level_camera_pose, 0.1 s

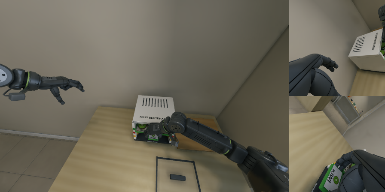R 49 555 281, 2 99 15, -99 0 13, 52, tips 12 6 105, 20 70 105, 5 70 105, -9 36 47, -18 35 43. L -311 297 334, 15 98 15, -68 21 -70, 77, tips 13 6 104, 20 -84 105, 5 -84 105, -8 -33 55, -18 -33 50. Base. Camera 719, 0 67 74, 100 0 0
R512639320502599515401500513052t500500500i500500500m500500500r500500500l500500500 L422574333515598515432521430077t500500500i500500500m500500500r500500500l500500500 B500500500

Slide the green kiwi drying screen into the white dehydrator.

R512639322502599516401500513037t502534493i498482497m499483495 Lt500501500i500499500r500500499
